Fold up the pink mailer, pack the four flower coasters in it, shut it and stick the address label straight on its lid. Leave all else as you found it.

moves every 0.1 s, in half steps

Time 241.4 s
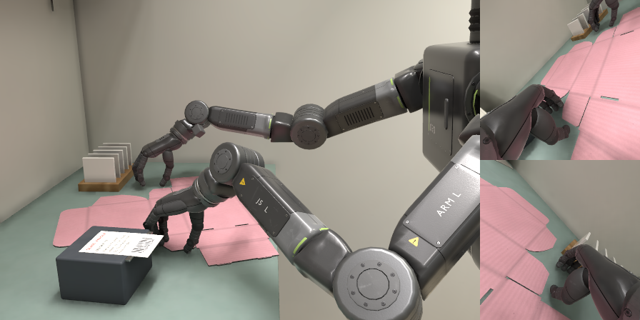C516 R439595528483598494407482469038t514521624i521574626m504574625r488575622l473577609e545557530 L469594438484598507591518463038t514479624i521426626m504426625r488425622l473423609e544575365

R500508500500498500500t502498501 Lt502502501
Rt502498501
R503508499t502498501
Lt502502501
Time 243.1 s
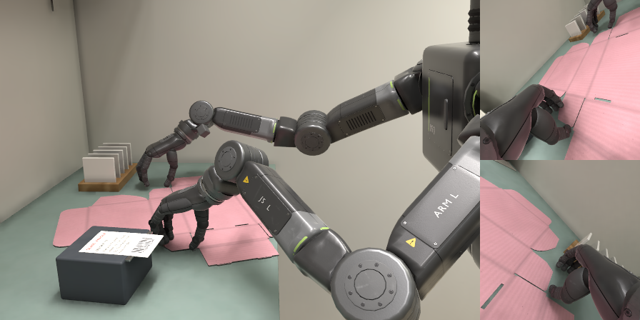C516 R443594527484598494407482468038t515521624i521574626m504574625r488575622l473577609e549561531 L472595441484599507591517463037t516479624i521426626m504426625r488425622l473423609e545575366

B462497500
B452496500
Lt500507501 B448495501
Rt500496500 B451495501
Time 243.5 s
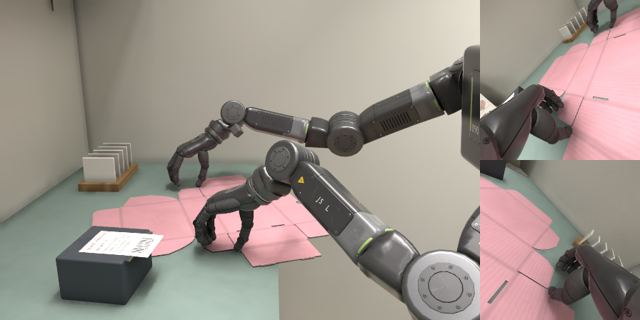C516 R466594526483598494407482468042t515517625i521574626m504574625r488575622l473577609e569562531 L495594439484598507591517463041t517482625i521426626m504426625r488425622l473423609e564576365

Rt500499500 Lt499503500 B459496500
Rt500501500 Lt499502500 B475498500
Rt500502500 Lt499501500 B490499500
Rt500502500 L492504498t498499500
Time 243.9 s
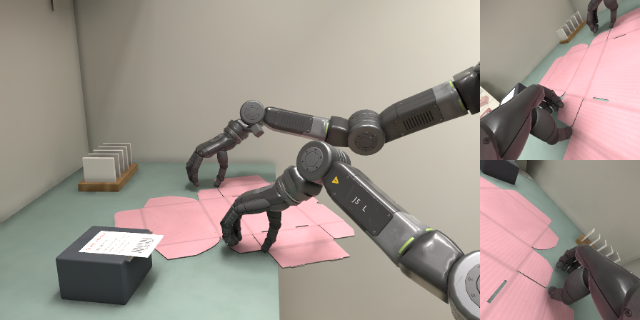C516 R476594525483598494407482468041t516518625i521574626m504574625r488575622l473577609e581561530 L505594439484598507591518463043t516484625i521426626m504426625r488425622l473423609e577576365

hold
Rt499502500 Lt498497499
Lt498495499
Lt498495499
